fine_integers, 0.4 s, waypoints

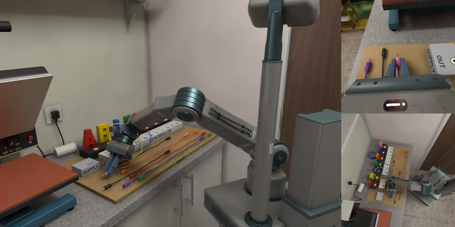R 322 568 52, -41 62 -66, 83 55 0, 12. Base. Camera -652 690 568, 89 -36 -29, -38 -92 -2
32219,56794,5193,-11144,-20689,-5007,1240,0,0,0

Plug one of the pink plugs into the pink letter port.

34863,52920,10486,-8169,-23574,-2749,49,4,0,-3
